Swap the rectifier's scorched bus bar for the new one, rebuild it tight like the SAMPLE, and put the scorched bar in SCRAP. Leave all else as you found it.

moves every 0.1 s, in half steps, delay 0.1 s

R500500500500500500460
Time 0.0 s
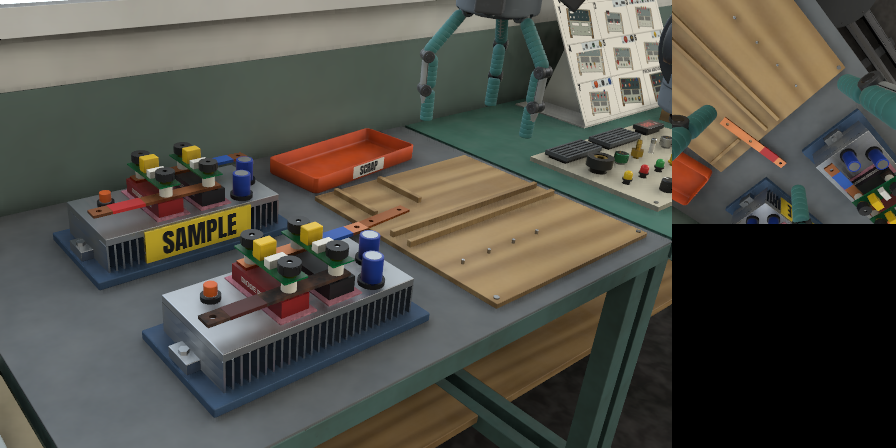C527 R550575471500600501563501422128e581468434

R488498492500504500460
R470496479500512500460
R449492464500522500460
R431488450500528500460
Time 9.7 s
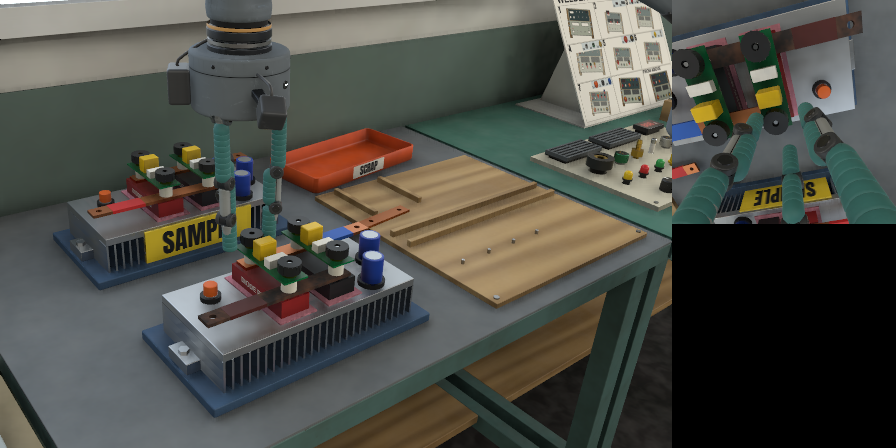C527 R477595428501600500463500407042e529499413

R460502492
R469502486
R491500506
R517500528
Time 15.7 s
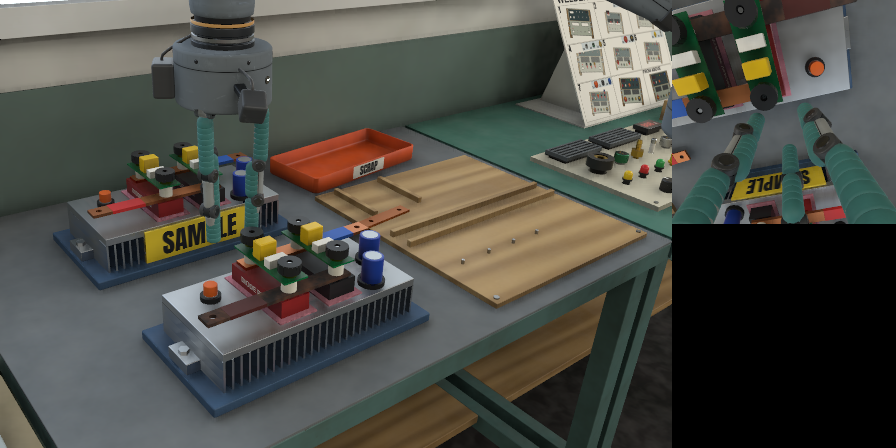C527 R475596432500600500463500407041e527501415

R502500473
R484502504
R478502521
R468502521
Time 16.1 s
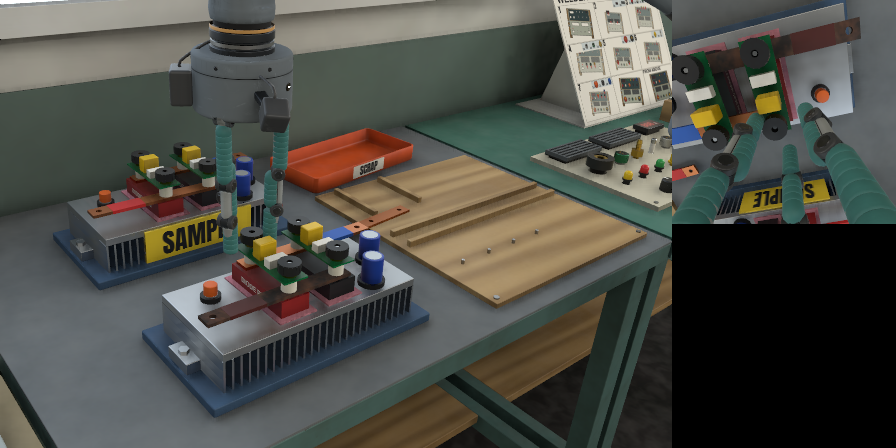C527 R478595426501600500463500407042e529497412

R461502509
R462502491
R469502486
R491502506
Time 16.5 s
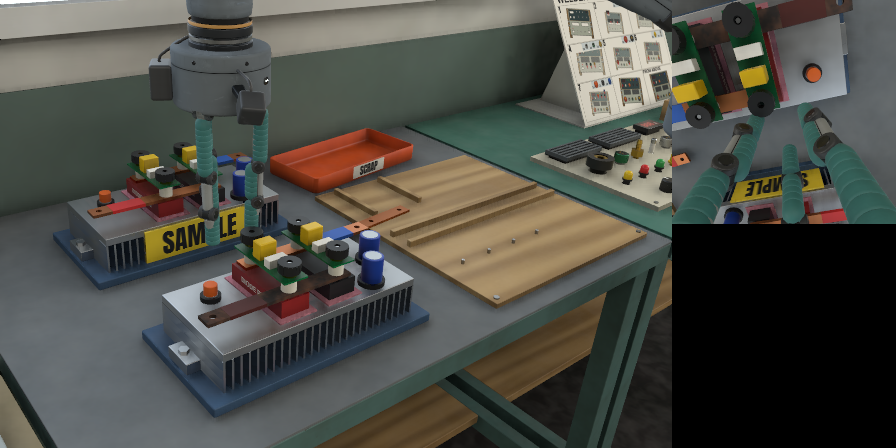C527 R472595430501600500464500407041e526504414

R515500526
R542498509
R557498475
R540498465
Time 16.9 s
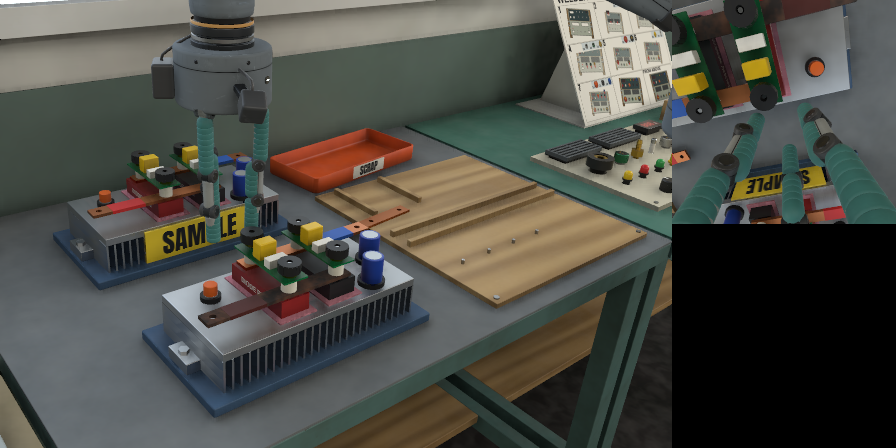C527 R475596432500600500463500407041e527501415

R515500483
R503502501
hold
hold
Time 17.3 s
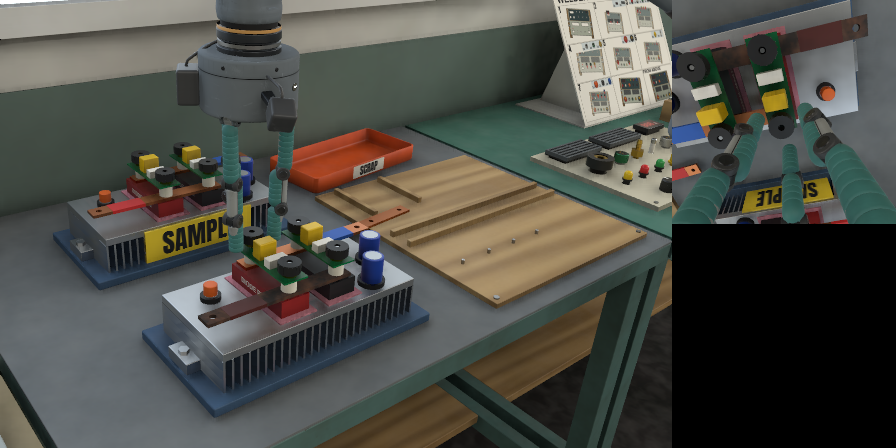C527 R480596427500600500464500407041e531496412

hold
hold
R498502501
R498500501
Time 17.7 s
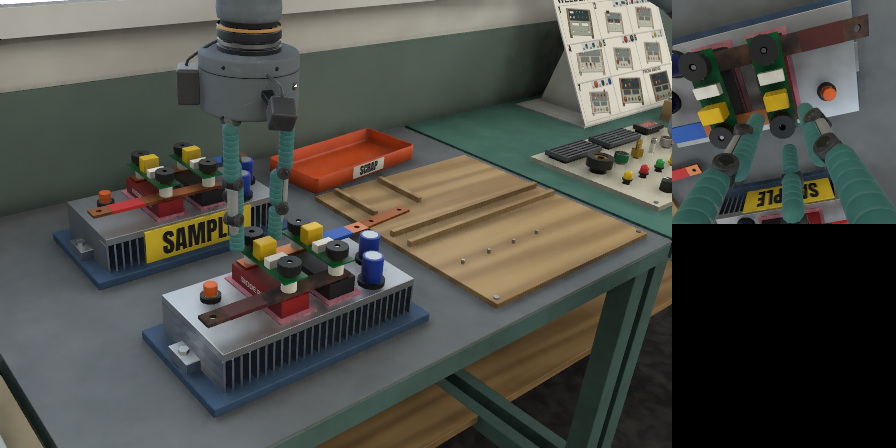C527 R480596427500600500464500407041e531496412

hold
hold
hold
R493502492
R485500489
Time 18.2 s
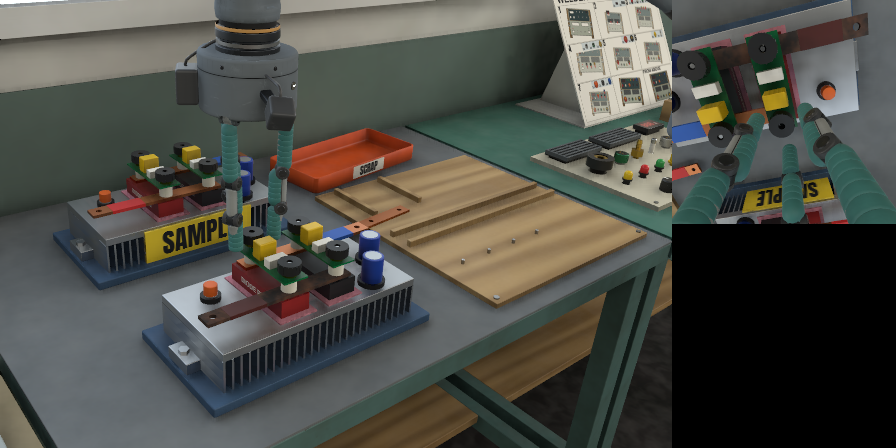C527 R480596427500600500464500407041e530496412

R483500500
R479500517
R467500520
R461500509
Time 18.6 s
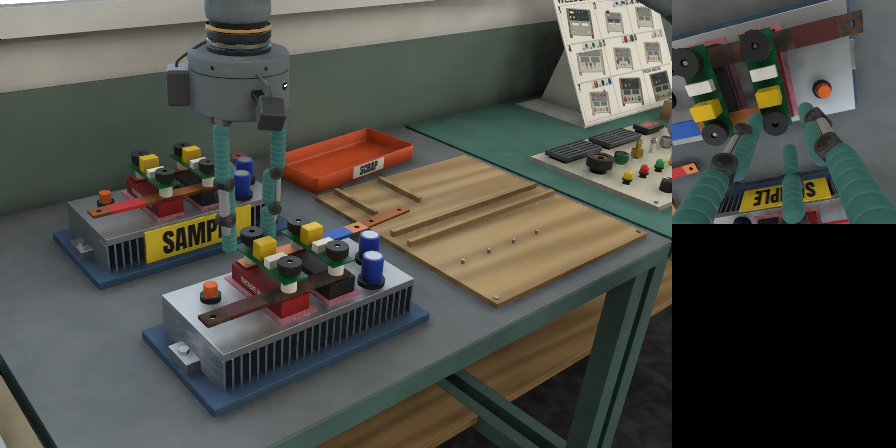C527 R477596428501600500463500407042e528499413

R462500491
R470500484
R491500506
R518502529
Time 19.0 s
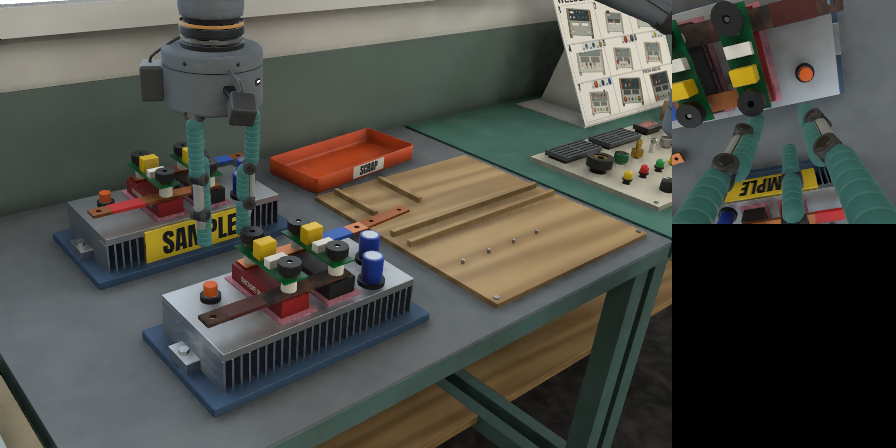C527 R470595429501600500464500407041e525505414

R544500513
R555498472
R532498455
R500498472
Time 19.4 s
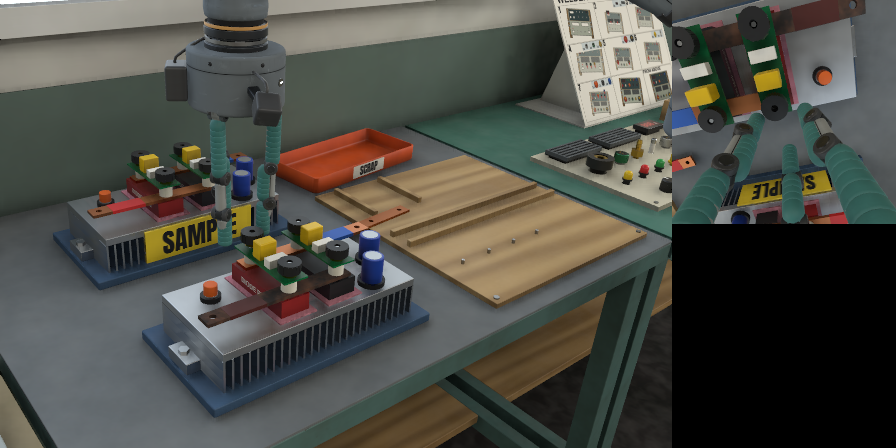C527 R478596429500600499464499407041e529498413

R483502505
R477502524
R466500524
R456500515
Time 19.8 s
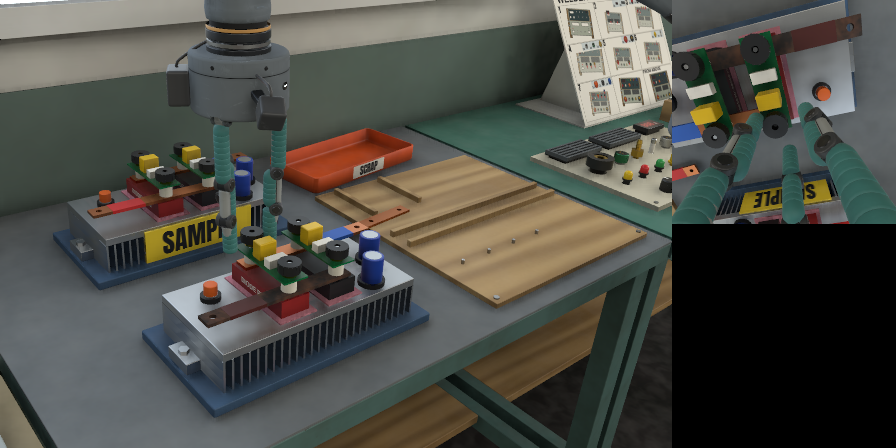C527 R478596427502600499463500407042e528499413

R449500503
R459502488
R479502502
R500502517501500508500
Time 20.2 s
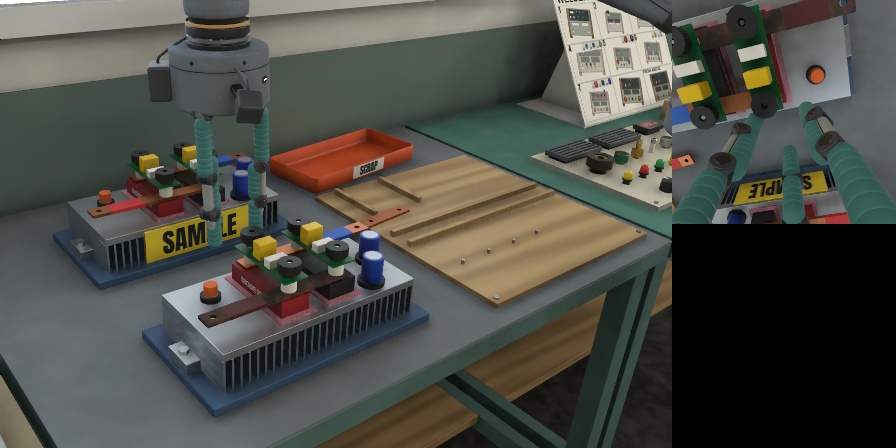C527 R474595430504600500463501407044e525506415

R525502499500508506500
R548500470499518503500
R539496463501514502500
R517496483
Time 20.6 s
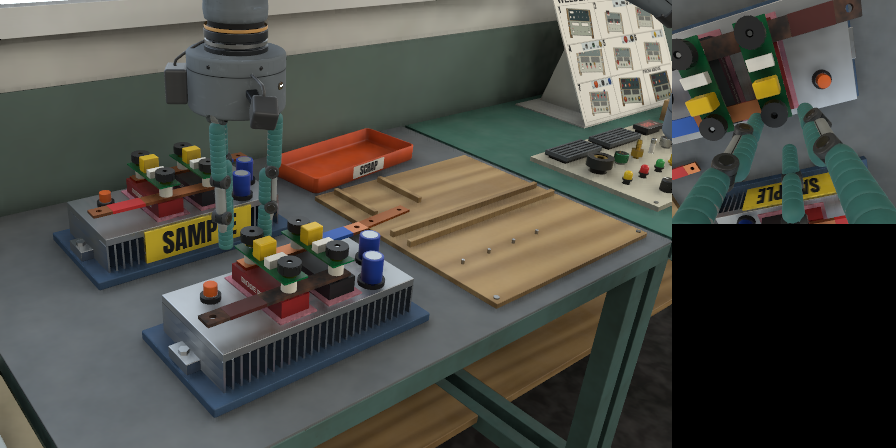C527 R478596428500600499458500409041e530497413

hold
hold
hold
hold
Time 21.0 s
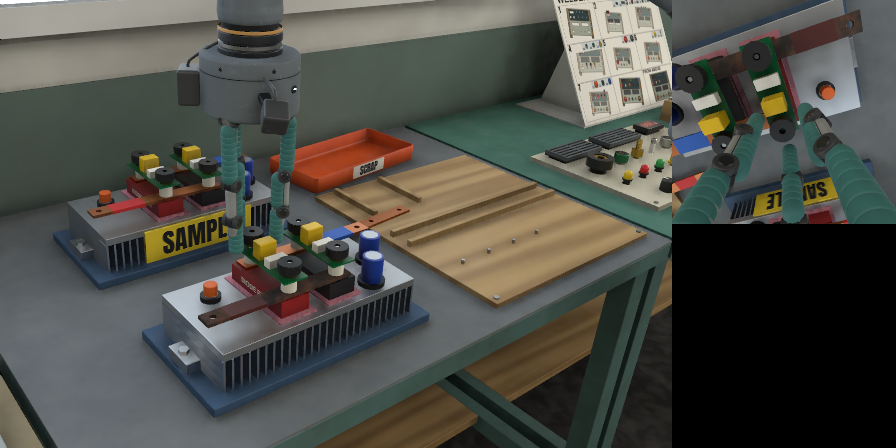C527 R480596427500600500456500410041e531495411

hold
R502500499
hold
R501498497
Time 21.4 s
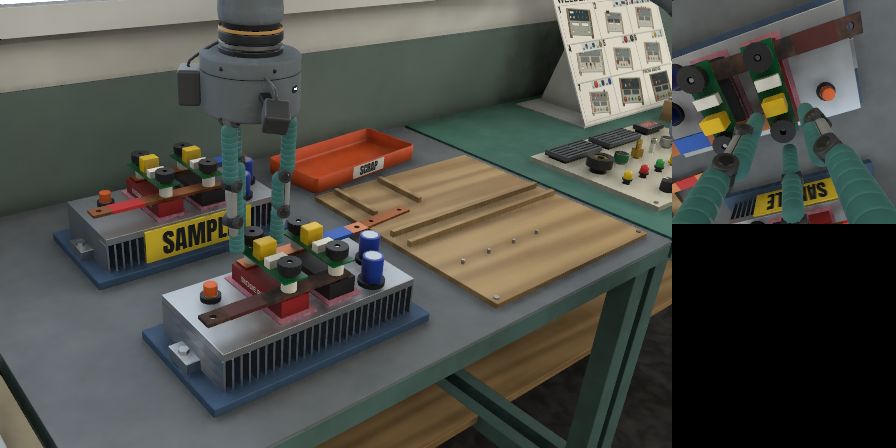C527 R481596426500600500456500410041e531495411

hold
hold
R500500500500500500475
hold
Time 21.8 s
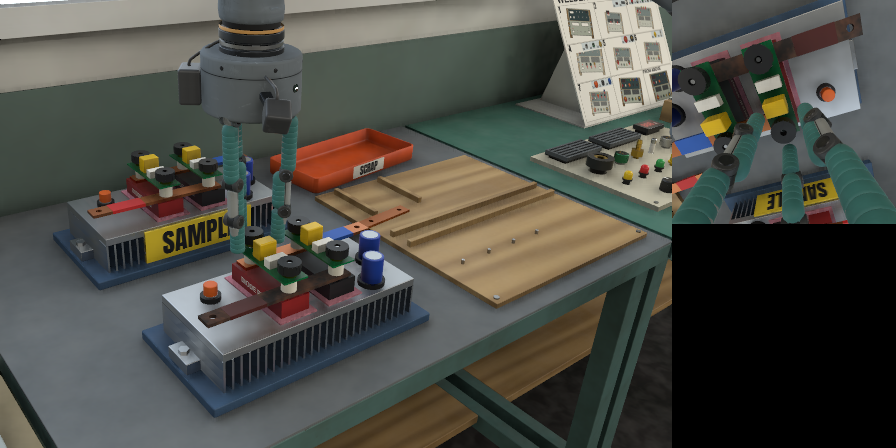C527 R481595426500600500456500410041e531495411

R500500500
hold
hold
hold
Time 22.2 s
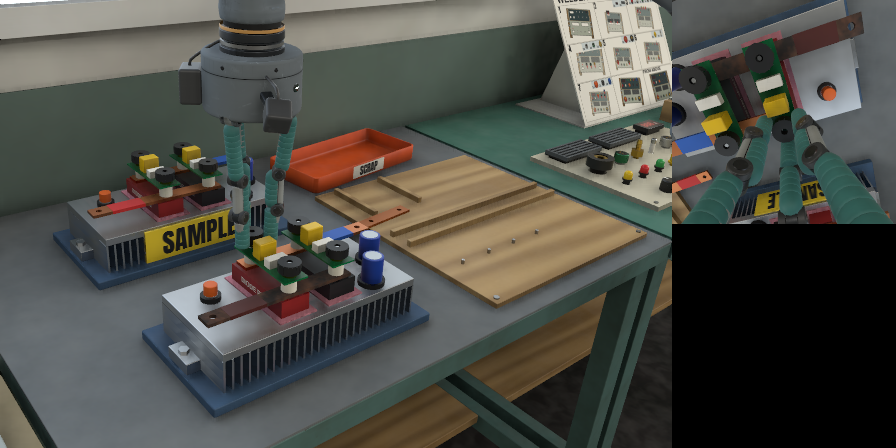C527 R481595426500600500456500410024e531495411

hold
hold
R499500498498492501490
R499498498498480501500
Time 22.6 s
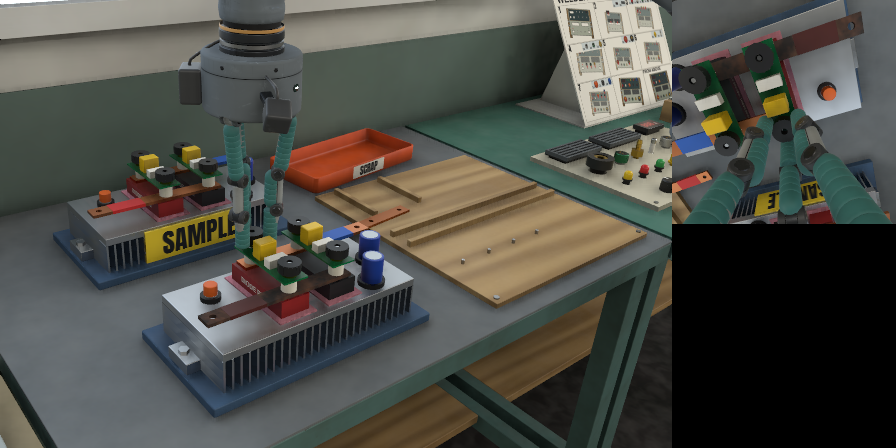C527 R481595426500600500456500410023e531495411

R499496498500474500500
R499494498500474500500
R499492498500480500500
R501490497
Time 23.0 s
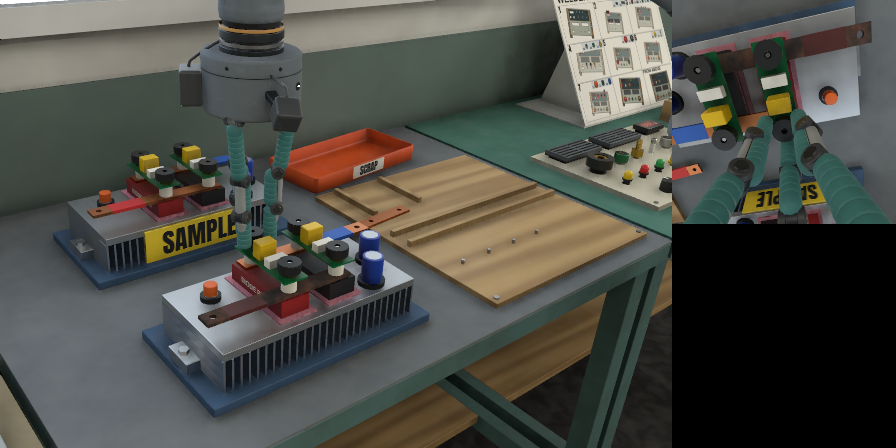C527 R481595426500600500467500406023e531495411

R501482497
R499474498
R509466505
R528462521
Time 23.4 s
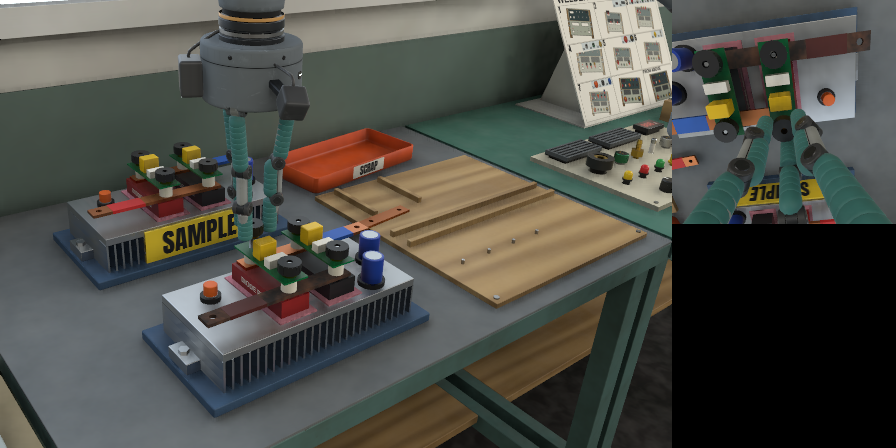C527 R481592426500600500472500404023e532493411

R550468540500502500500
R569482555
R581496563499504498500
R586504565499504498500
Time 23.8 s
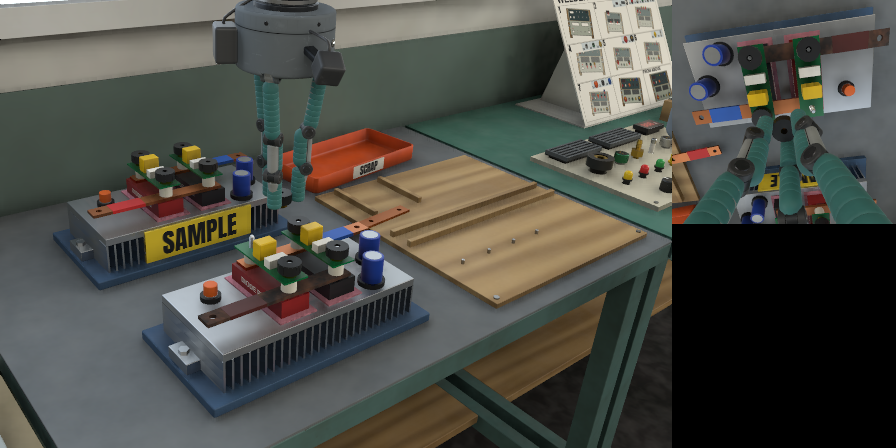C527 R490585433499600500471500404023e540485414

R583510562499504498500
R583514562
R583518562501502497500e539482545
R583520564501502497500e536486548
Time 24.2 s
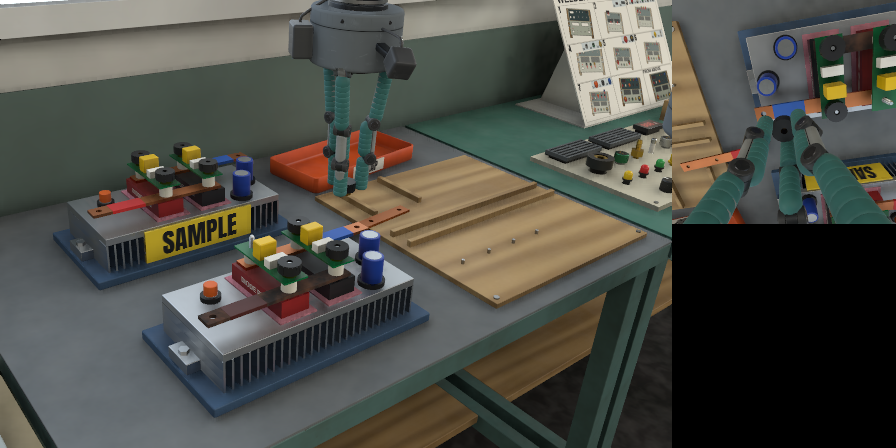C527 R509587447499600500469500405023e550480421

R583522564499504498500e535492546
R581524563e533496545
R582528560500502500500
R579530559500502500500
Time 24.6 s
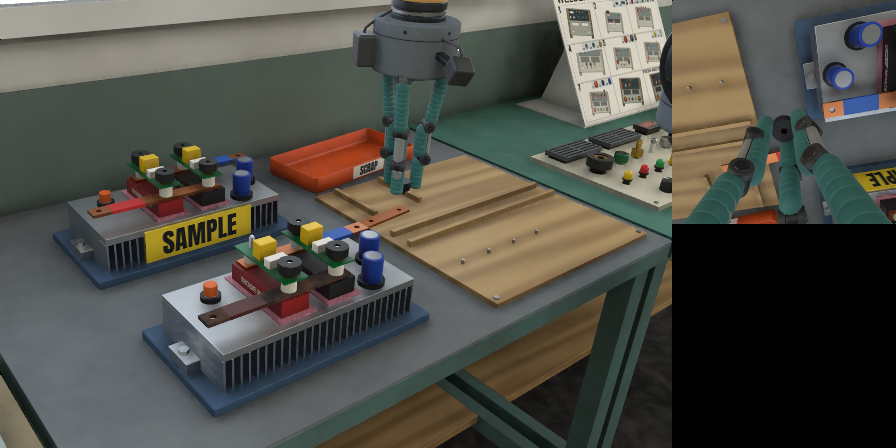C527 R527592460500600500467500406023e558478432

R580532561502504499500
R578534562
R577538560
R577542558499502498500
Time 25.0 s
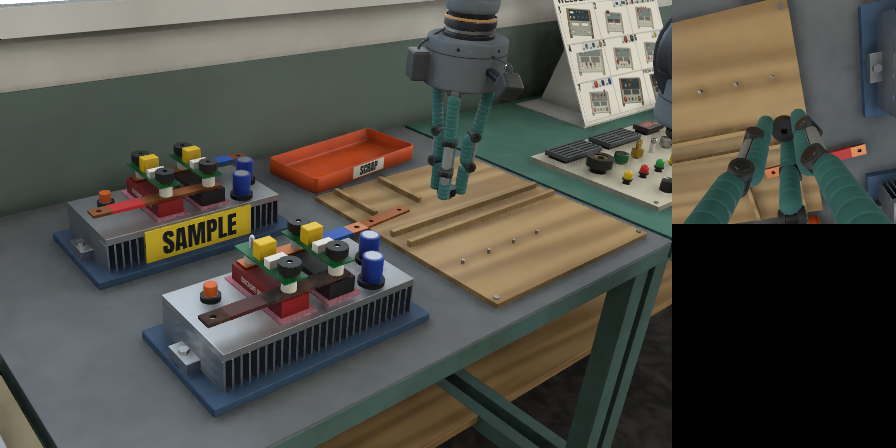C527 R544599473500600500466500406023e565479444

R567550551500504500500
R556558543
R536558527502502499500
R515552511
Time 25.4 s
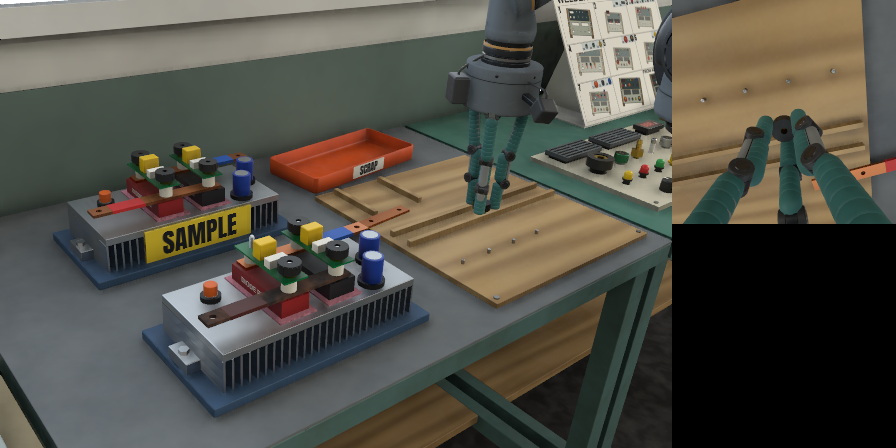C527 R559610484500600499464499407023e571485458

R501542502
R497528499
R500514500
hold
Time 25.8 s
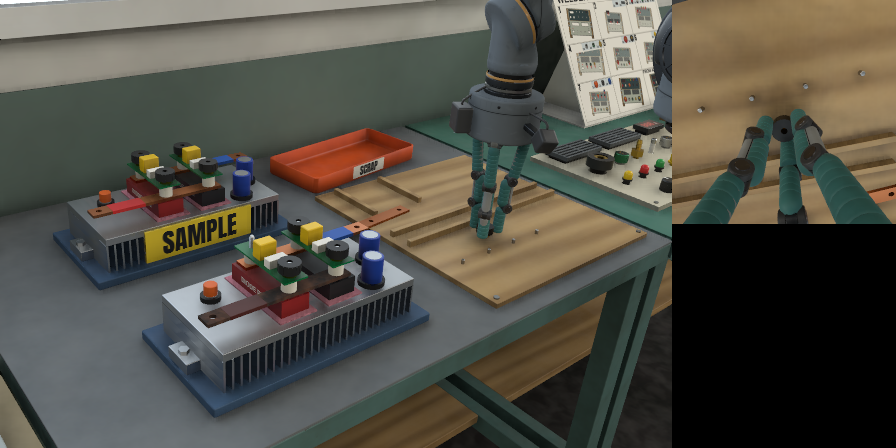C527 R561620485500600500464500407022e569491464

hold
R499500498
hold
R500500500500500500518
